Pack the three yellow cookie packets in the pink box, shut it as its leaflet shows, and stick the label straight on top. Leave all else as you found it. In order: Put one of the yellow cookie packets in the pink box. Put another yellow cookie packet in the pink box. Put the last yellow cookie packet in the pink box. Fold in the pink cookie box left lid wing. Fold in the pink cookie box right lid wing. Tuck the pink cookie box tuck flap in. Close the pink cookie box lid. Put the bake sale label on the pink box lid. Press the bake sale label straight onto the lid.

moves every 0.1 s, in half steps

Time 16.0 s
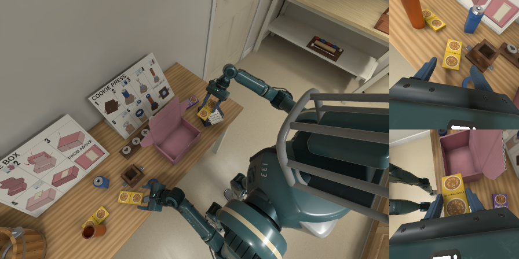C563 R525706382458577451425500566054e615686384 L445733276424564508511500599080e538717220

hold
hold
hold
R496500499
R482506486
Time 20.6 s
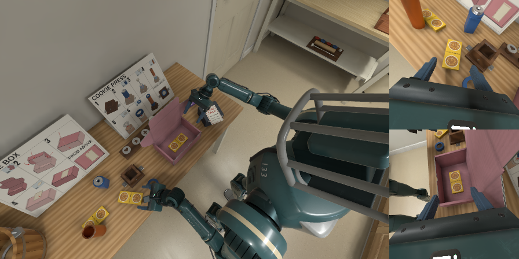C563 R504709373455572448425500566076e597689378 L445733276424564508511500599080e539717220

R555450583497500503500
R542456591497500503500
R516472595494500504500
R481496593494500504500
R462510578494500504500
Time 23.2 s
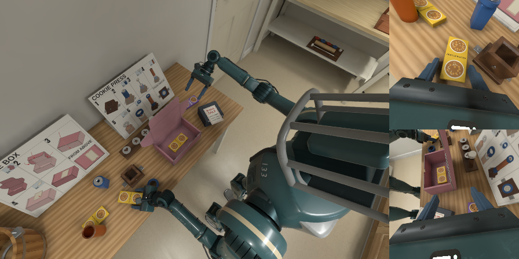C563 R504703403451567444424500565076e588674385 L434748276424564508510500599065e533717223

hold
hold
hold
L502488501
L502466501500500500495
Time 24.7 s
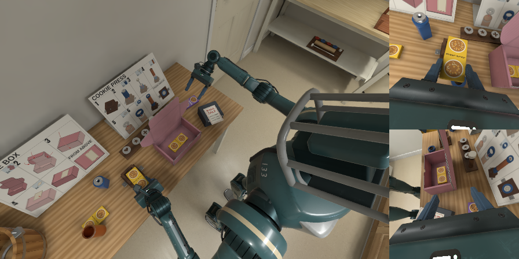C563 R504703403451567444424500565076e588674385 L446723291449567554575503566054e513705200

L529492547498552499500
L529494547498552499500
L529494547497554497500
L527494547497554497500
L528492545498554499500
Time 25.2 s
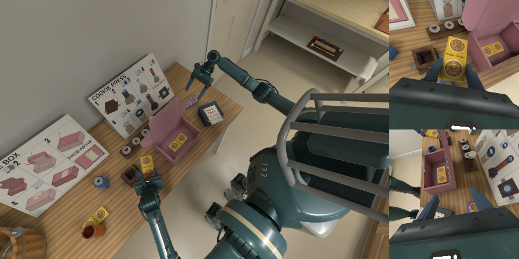C563 R504703403451567444424500565076e588674385 L453721304481569570597503523054e496694198

L528494545498552499500
L528494545498552499500
L526494544499552497500
L526492544499552497500
L526492544498552499500
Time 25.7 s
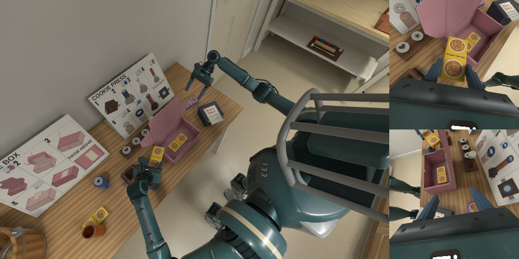C563 R504703403451567444424500565076e588674385 L461720316516571569597502475054e484691209

L526492542498552499500
L524492541496554499500
L521492538498550499500
L519492531498540499500
L513494519498526499500
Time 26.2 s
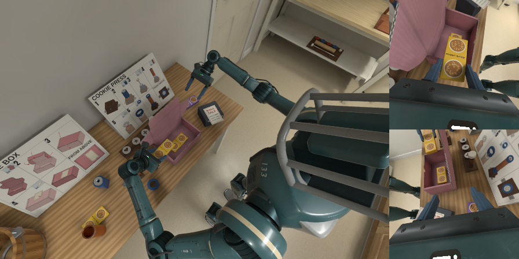C563 R504703403451567444424500565076e588674385 L467718326544572554578500437054e477690228

L506496508500512500500
L501500503
hold
hold
hold
L512502516
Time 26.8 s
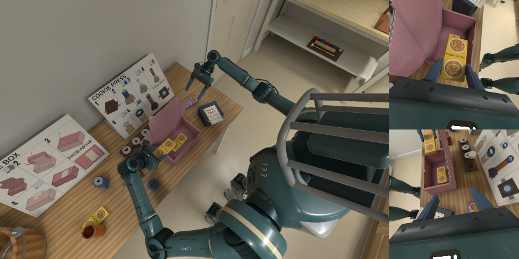C563 R504703403451567444424500565076e588674385 L467718326545572553576500435054e476690231

L524506535
L541508555500502500500
L550508567
L552510573
L551514571500500500500
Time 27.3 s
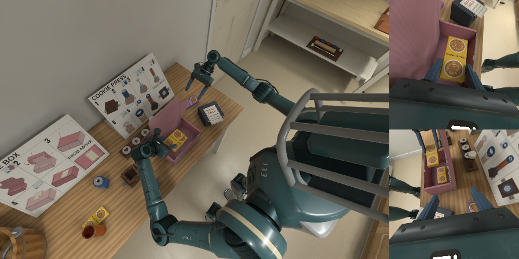C563 R504703403451567444424500565076e588674385 L479720343546572552575500434054e479693242

L544528560
L533544546
L517560524
L508566509
L499558502
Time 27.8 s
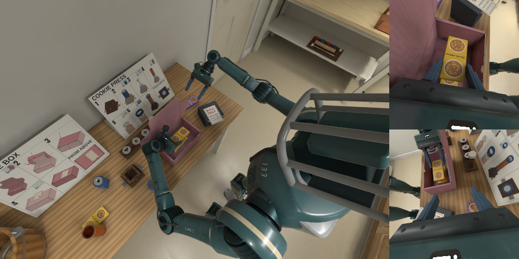C563 R504703403451567444424500565076e588674385 L485733351546572552575500434054e484697251

L500548500
L500538500
L500532500
L498528499
L500526500
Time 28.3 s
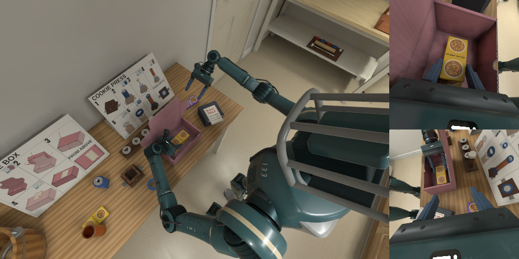C563 R504703403451567444424500565076e588674385 L485743351546572552575500434054e486699252

L500516500
hold
hold
hold
L501504498497500501522
hold
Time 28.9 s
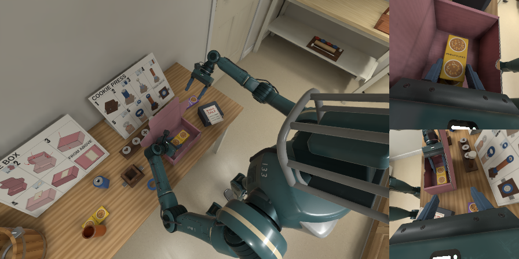C563 R504703403451567444424500565076e588674385 L485744351546571553575500434054e487700252

hold
hold
hold
hold
L500486500
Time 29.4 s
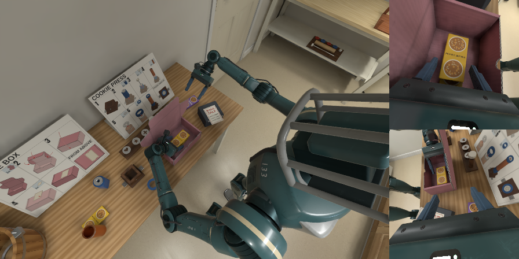C563 R504703403451567444424500565076e588674385 L485744351546572552575500434076e487700252

L500462500
L497436497
L497414491
L490410478506500508500
L479424460513496525500
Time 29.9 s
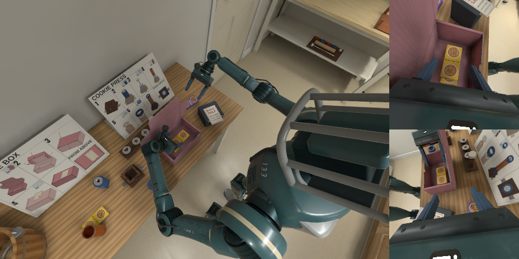C563 R504703403451567444424500565076e588674385 L484727349544572554575503434076e482696248

L468448450522492543500
L463466450534488559500
L460474454539484569500
L457474450540484572500
L454470447537486573500
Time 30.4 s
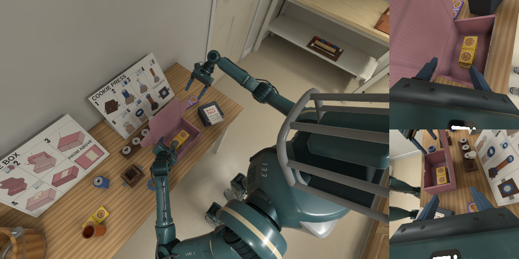C563 R504703403451567444424500565076e588674385 L474716336498564577565559452076e484696220

L453468443535488574500e555506402
L454466441530492577500e566508412
L453468439525496579500e571508424
L450472440519500584500
L450476440513502584500
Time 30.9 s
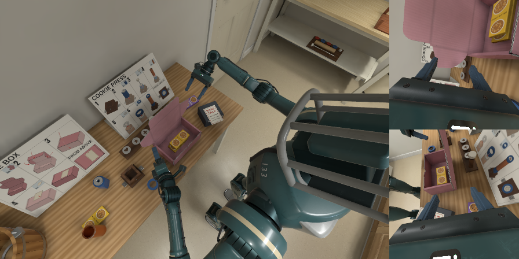C563 R504703403451567444424500565076e588674385 L462707320461526588509597476076e500697198

R500500500 L451480444505506583500
L452484447495510582500
L455490452487514580500
L457494457481518578500
L460498460474522576500
